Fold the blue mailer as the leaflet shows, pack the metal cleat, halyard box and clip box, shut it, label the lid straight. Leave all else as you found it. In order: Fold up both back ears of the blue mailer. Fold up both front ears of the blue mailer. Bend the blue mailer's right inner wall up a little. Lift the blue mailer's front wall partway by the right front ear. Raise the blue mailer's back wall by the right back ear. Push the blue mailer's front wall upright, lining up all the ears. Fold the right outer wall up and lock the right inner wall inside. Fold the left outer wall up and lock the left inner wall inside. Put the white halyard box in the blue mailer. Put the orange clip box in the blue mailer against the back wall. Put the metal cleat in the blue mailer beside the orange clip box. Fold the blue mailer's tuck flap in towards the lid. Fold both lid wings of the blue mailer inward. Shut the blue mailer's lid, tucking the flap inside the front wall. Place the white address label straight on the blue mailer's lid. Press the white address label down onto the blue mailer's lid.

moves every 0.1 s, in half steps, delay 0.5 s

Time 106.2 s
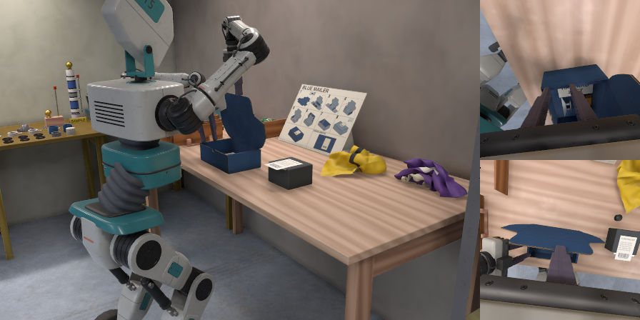C516 R497563683507600505553501415000e512515611 L466614702518594471585500552044e380552737

R501492502
R490432494498500501500e479470495
R491414496
R502432499501502502520
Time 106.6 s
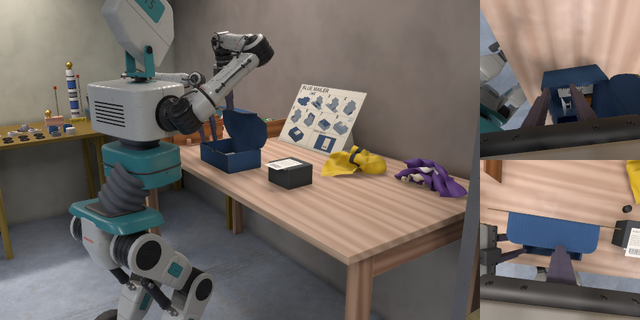C516 R489578679508600505553500415000e515517607 L466614702518594470585500552044e380552737

R513464487500514504500 L500508509
R521490467500528509500 L496494515501498502476
R531500442503548514500 L494472528
R541500421505564520500e537512401 L493448539
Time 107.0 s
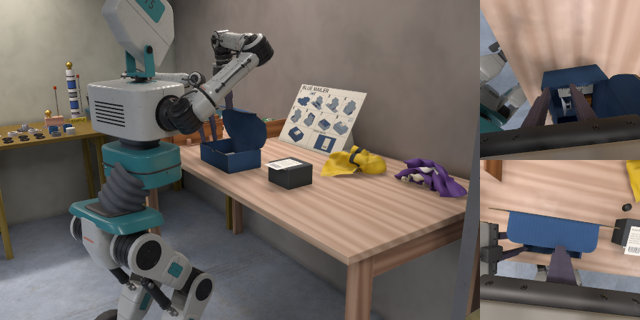C516 R488572678508600505553500415000e514516607 L466614702518594470585500552044e380552737

R548506413505572522500e536522385 L496446554
R552518417503574523500e534536386 L501454564
R561544431503570523500e533552396 L504460570
R570566442504566521500 L506460569
